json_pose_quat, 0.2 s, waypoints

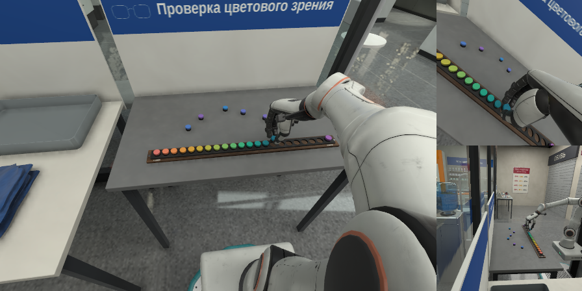R 491 -115 74, 3 1 -100, 99 11 3, 14, tips 22 47 177, 34 82 178, 9 84 179, -14 61 80, -31 60 73. Base. Camera 19 147 564, 67 -8 -73, -11 -99 0
{"arm": {"position": [0.491, -0.115, 0.074], "rotation": [0.008, 0.667, 0.745, 0.016], "gripper": 0.014, "thumb": [0.022, 0.047, 0.177], "index": [0.034, 0.082, 0.178], "middle": [0.009, 0.084, 0.179], "ring": [-0.014, 0.061, 0.080], "little": [-0.031, 0.060, 0.073]}, "base": [0.000, 0.000, 0.000]}

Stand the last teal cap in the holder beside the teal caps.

{"arm": {"position": [0.504, -0.124, 0.060], "rotation": [0.014, 0.702, 0.712, 0.014], "gripper": 0.000, "thumb": [0.022, 0.059, 0.174], "index": [0.033, 0.078, 0.176], "middle": [0.008, 0.076, 0.176], "ring": [-0.014, 0.062, 0.079], "little": [-0.030, 0.059, 0.073]}}
